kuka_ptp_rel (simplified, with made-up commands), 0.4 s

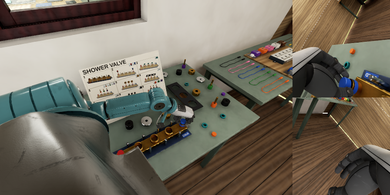R joints 24 111 -55 134 41 -24 61, 329 -413 189, 0 0 -100, 100 9 0, 30, tips 15 24 125, 24 69 125, 6 69 125. L joints 3 43 -14 112 39 -49 -11, 451 283 76, 24 7 -97, -81 56 -16, 20, tips 15 -28 124, 24 -62 125, 6 -64 126. Torso joints 408. Base. Head 55 45. Camera 84 66 627, 40 58 -71, 82 -57 0

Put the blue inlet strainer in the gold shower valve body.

R: GRIP(29.7)
L: GRIP(26.2)
L: SET_thumb({thumb_x -0.9, thumb_y 4.4, thumb_z 0.3})
L: SET_index({index_x 0.2, index_y -4.7, index_z 0.3})
L: SET_middle({middle_x 0.0, middle_y -4.6, middle_z 0.4})
